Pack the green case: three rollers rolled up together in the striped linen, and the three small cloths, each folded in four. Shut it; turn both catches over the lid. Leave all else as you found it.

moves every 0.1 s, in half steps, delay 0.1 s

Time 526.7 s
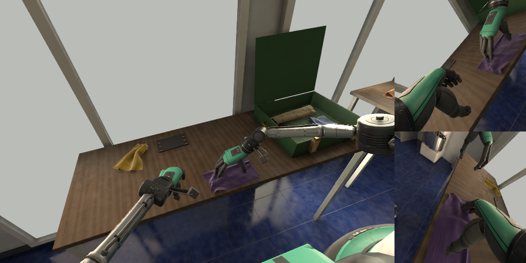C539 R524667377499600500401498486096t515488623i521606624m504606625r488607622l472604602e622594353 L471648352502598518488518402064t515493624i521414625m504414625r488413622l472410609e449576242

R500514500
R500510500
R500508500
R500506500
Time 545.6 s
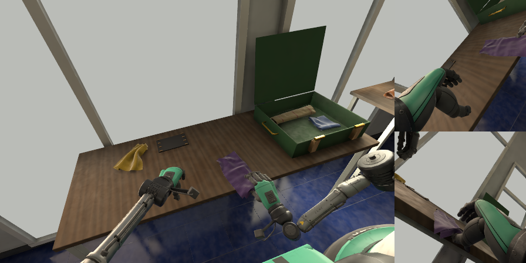C539 R541667364468554578479416550039t515518625i521576626m504570626r488571622l472565609e630619340 L471647352502598518488518402064t515493624i521414625m504414625r488413622l472410609e449577242

R502504497t500506500i500494500m500494500r500495500l500495500
R502504497498500499500t500506500i500494500m500494500r500495500l500495500
R502504497498500499500t500506500i500494500m500494500r500495500l500495500
R501504498497500498500t500506500i500494500m500494500r500495500l500495500
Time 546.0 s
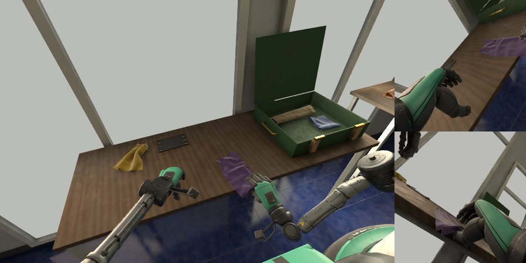C539 R541668363469555577479417551023t515526625i521567626m504562626r488564622l472558609e630620340 L471647352502598518488518402064t515493624i521414625m504414625r488413622l472410609e449577242

R502504497t500506500i500493500m500494500r500495500l500495500
R502504497497500501500t500506500i500493500m500494500r500495500l500495500
R502506497t500506500i500493500m500494500r500495500l500495500
R501506498498500499500t500506500i500493500m500494500r500495500
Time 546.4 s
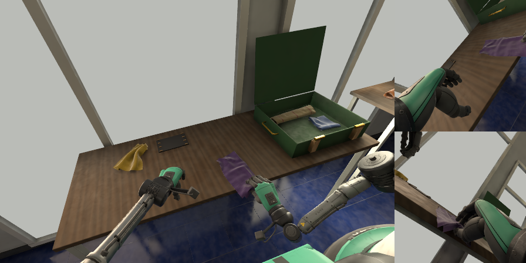C539 R541669362469557576479418553008t515533625i521559626m504555626r488557622l472551609e631620340 L471647352502598518488518402064t515493624i521414625m504414625r488413622l472410609e449577242

R502504497t500506499i500493499m500494499r500495500
R502504497498500499500t500506500i500493499m500495500r500495500
R502504497t500506499i500493498m500496499r500494500
R501504498498500499500t500506499
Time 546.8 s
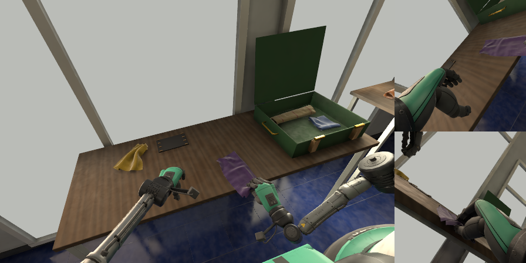C539 R541670362469558575478419554000t515537626i521553626m504550627r488551622l472549609e631620339 L471647352502598518488518402064t515493624i521414625m504414625r488413622l472410609e449577242

R501502498498500499500t501515495i499492497m500494497
R500500500t502525490i498487495m501491495
Rt503533485i498483493m501489494
Ri498482492
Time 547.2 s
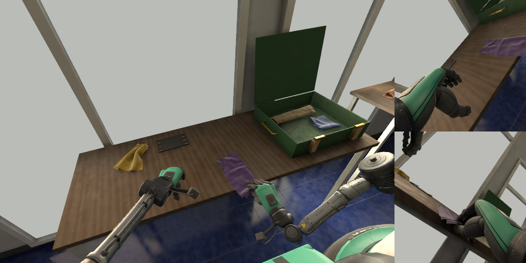C539 R542671362470559575478419554000t515538625i521552626m503549626r488547622l472549609e631620339 L471647352502598518488518402064t515493624i521414625m504414625r488413622l472410609e449577242

hold
hold
hold
hold
R498490503497500498500e498490508 L500494500501502498500
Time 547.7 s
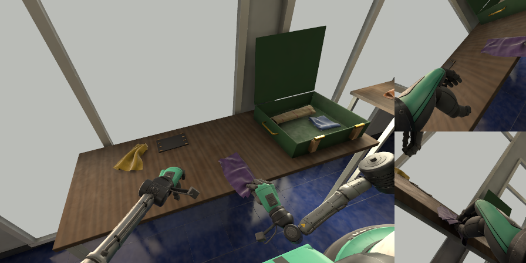C539 R542671362470559575478419554000t516540625i522552626m502547625r488547622l472549609e631620339 L471647352502598518488518402064t515493624i521414625m504414625r488413622l472410609e449577242

R496480507492500498500 L503488499501506498500
R493464512489500496500 L503480499503510499500
R492456514485500494500 L505476499503512499500
R490450517483500493500 L505472499503514499500
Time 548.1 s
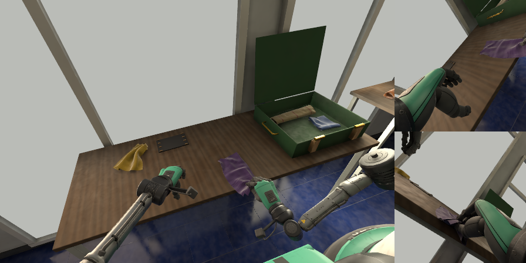C539 R541667363471563572476422558000t516541625i522552626m502547625r488547622l472549609e632618341 L472646351503598518485518403064t515493624i521414625m504414625r488413622l472410609e450576241

R491452520482500495500e511466520 L505472499503514499500
R489452524482500495500e509464521 L505472499503514499500
R488454525483500493500e507466520 L505472499503514499500
R488454525483500493500e506470517 L505472499503514499500
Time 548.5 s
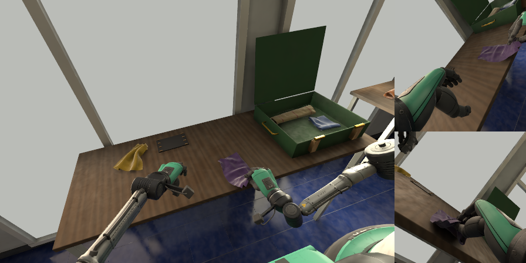C539 R539658367474572564473431567000t516541625i522552626m502546625r488547622l472549609e635611345 L473640351505598520476521405064t515493624i521414625m504414625r488413622l472410609e450576239

R490456526483502493500e505470515 L505472499501514498500
R489454528483502493500e504470514 L505472499501514498500
R489456528483500493500e502470513 L506472501503514499500
R489456528482500495500e499470513 L507472500503514499500
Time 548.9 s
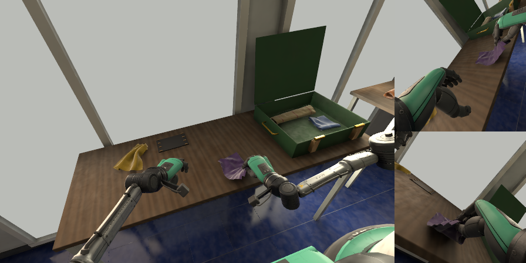C539 R536649372479581554470442575000t516541625i522552626m502546625r488547622l472549609e636604349 L474634351508597521466522409064t515493624i521414625m504414625r488413622l472410609e450575238

R489456528482500495500 L507472500503514499500
R490456526485502494500 L507472500504512498500
R490456526485502494500 L509474501504512498500
R490456526485500494500 L511474502501512498500
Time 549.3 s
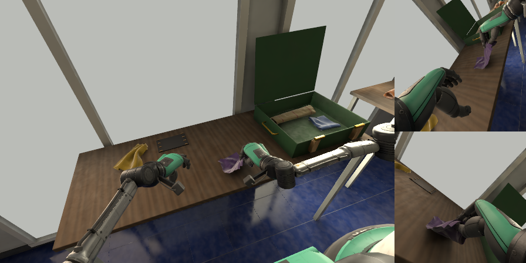C539 R535641377482587546468451581000t516541625i522552626m502546625r488547622l472549609e635600351 L476629351510597522458524412064t515493624i521414625m504414625r488413622l472410609e450575238

R490454526484500496500 L513474501501514498500
R490454526484500496500e490468510 L517474503503514499500
R491454525487500495500e490468510 L517478503503512499500
R492454526487500495500e488470509 L519480504501510498500
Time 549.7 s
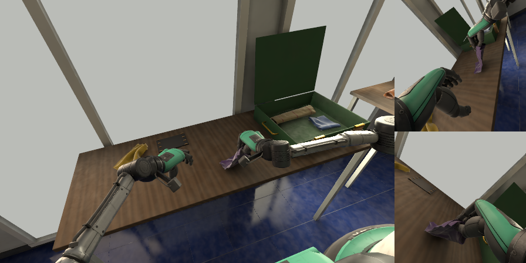C539 R532632383486593535467462586000t516541625i522552626m502546625r488547622l472549609e633592353 L479623351513596523450526418064t515493624i521414625m504414625r488413622l472410609e450574239

R492456526487502495500e489474507 L519480504501510498500
R491456527487502495500e484474507 L520480505501510498500
R492454526489500496500e485474505 L520482505501510498500
R493456524489500496500e485474505 L522486506501508498500
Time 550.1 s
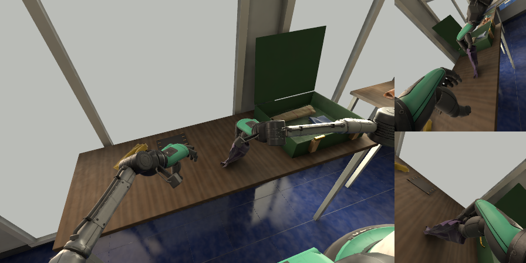C539 R531624387490595528467470589000t516541625i522552626m502546625r488547622l472549609e631588354 L482620352515596522445527421064t515493624i521414625m504414625r488413622l472410609e449573241

R496454523489500496500 L524484507504508498500
R500454523489502496500 L525486505503508499500
R506452522489502496500 L525486505501508498500
R510454519490502497500 L525486505501508498500
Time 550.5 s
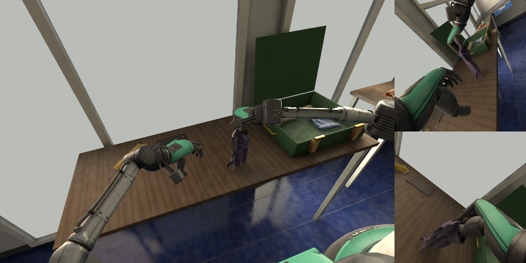C539 R530616392493598520466479592000t516541625i522552626m502546625r488547622l472549609e628583355 L487617353518596523441529425064t515493624i521414625m504414625r488413622l472410609e449573243

R516456516492502498500 L523486504501508498500
R520456514492502498500 L522486506501508498500
R525456512492502498500 L524486507501508498500
R526458510495502497500 L524486507503508499500e498490515
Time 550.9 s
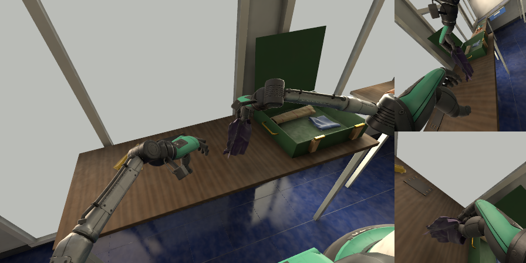C539 R533607395495599514467485593000t516541625i522552626m502546625r488547622l472549609e628579356 L492614354520595522437530428064t515493624i521414625m504414625r488413622l472410609e449573246

R529460510497502498500 L525486505503506499500
R532462509497502498500 L525484505501506498500
R534464508497502498500e519480499 L525486505501508498500
R538466510497502498500e529480498 L524486507501508498500
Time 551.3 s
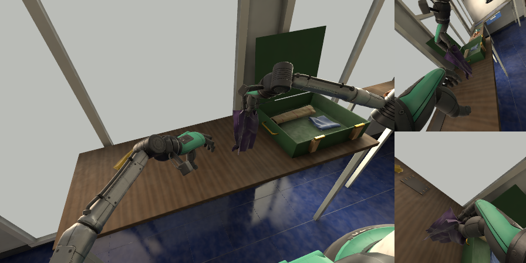C539 R540598397497599510468489594000t516541624i522552626m502546625r488547622l472549609e632575356 L497611355522595522433531432064t515493624i521414625m504414625r488413622l472410609e449571250

R538468510 L524486507501508498500
R541474509497500501500 L524486507501508498500
R542474508 L524484507503508499500
R544478507498500499500 L525488505503508499500
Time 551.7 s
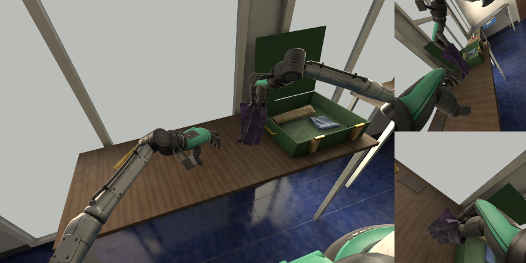C539 R546592399497600509469491595000t516541624i522552626m502546625r488547622l472549609e636573356 L501609357524595522430532436064t515493624i521414625m504414625r488413622l472410609e449570252

R544478507 L523488504501506498500
R540480507 L520488505501506498500
R535482506 L518488505501506498500
R527486506 L514490503
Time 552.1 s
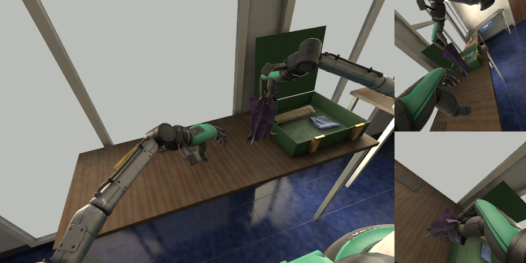C539 R556588401497600508469491595000t516541624i522552626m502546625r488547622l472549609e644572354 L507606358526594522427534440064t515493624i521414625m504414625r488413622l472410609e450570256

R519490504 L511494502501504498500
hold
R503498499
hold
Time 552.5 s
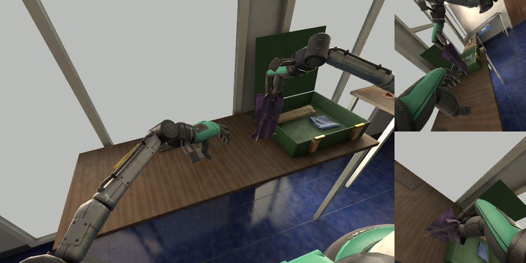C539 R559586401497600508469491595000t516541624i522552626m502546625r488547622l472549609e646572354 L508605358527594521426535442064t515493624i521414625m504414625r488413622l472410609e450570257

hold
hold
hold
hold
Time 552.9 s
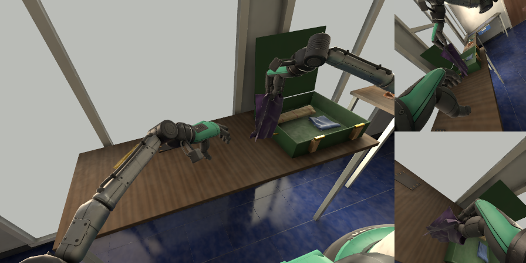C539 R559586401497600508469492595000t516541624i522552626m502546625r488547622l472549609e646572354 L508605358527594521426535442064t515493624i521414625m504414625r488413622l472410609e450570257

hold
hold
hold
hold
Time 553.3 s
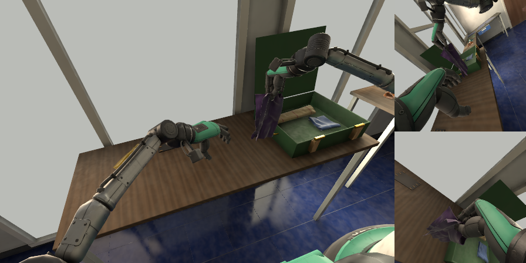C539 R559586401497600508469492595000t516541624i522552626m502546625r488547622l472549609e646572354 L508605358527594521426535442064t515493624i521414625m504414625r488413622l472410609e450570257

hold
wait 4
B502496500
B505486500
R503500502 B510474500
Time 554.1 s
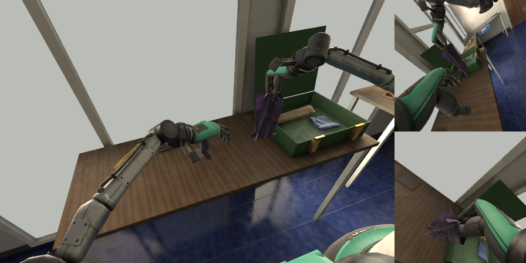C539 R559586402498600508469491595000t516541624i522552626m502546625r488547622l472549609e646572354 L509605358527594522426535442064t515493624i521414625m504414625r488413622l472410609e450570257

B515462500
B519452500
B522444500
B524439500
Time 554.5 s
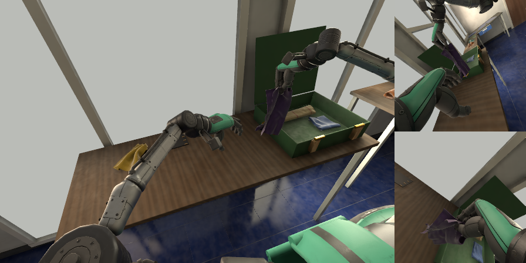C539 R576586415498600508469491595000t516541624i522552626m502546625r488547622l472549609e662572367 L525605372527594521426535442064t515493624i521414625m504414625r488413622l472410609e466570270

B525436500
B525435500
B524437499
B523442499
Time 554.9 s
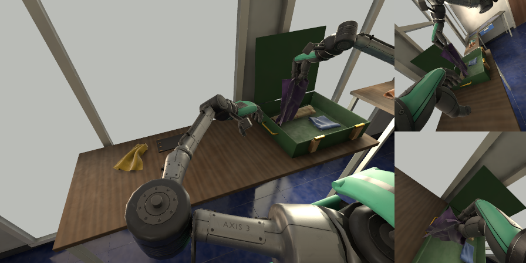C539 R597586433497600508469492595000t516541624i522552626m502546625r488547622l472549609e683572385 L546605390527594521426535442064t515493624i521414625m504414625r488413622l472410609e488570288

B520450500
B516459500
B511470500
B507483500
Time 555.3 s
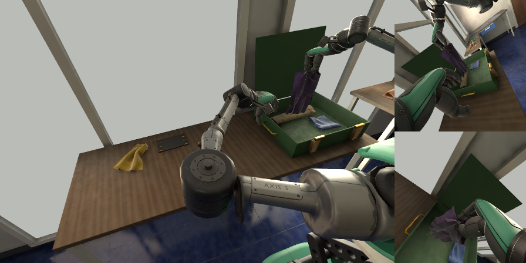C539 R612587445497600508469492595000t516541624i522552626m502546625r488547622l472549609e698572397 L561605402527594521426534442064t515493624i521414625m504414625r488413622l472410609e502570300

hold
hold
hold
hold
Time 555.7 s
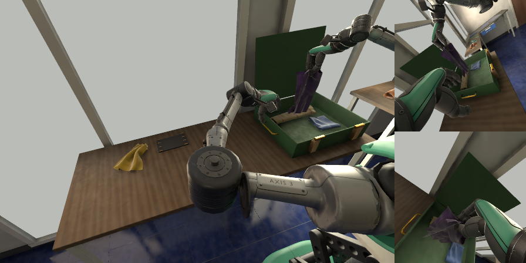C539 R612586445498600508469491595000t516541624i522552626m502546625r488547622l472549609e699572398 L561605402527594521426535442064t515493624i521414625m504414625r488413622l472410609e503570301

hold
hold
hold
hold
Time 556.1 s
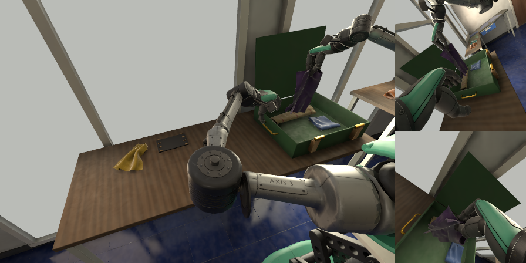C539 R613586446497600508469492595000t516541624i522552626m502546625r488547622l472549609e699572398 L562605403527594521426534442064t515493624i521414625m504414625r488413622l472410609e503570301

hold
L500498500
hold
L502500501
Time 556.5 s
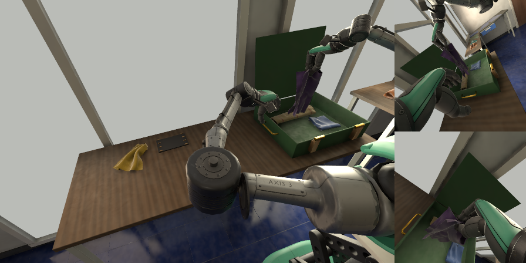C539 R612586445497600508469491595000t516541624i522552626m502546625r488547622l472549609e699572398 L561605402527594521426535442064t515493624i521414625m504414625r488413622l472410609e503570301

hold
hold
hold
hold
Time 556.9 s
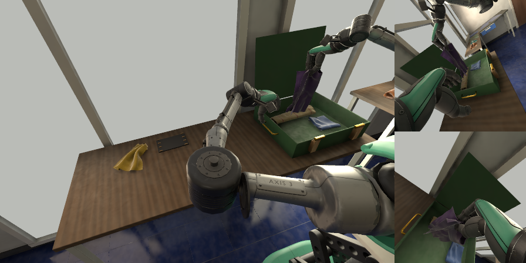C539 R613586446497600508469492595000t516541624i522552626m502546625r488547622l472549609e699572398 L562605402527594521426535442064t515493624i521414625m504414625r488413622l472410609e503570301

hold
hold
hold
hold
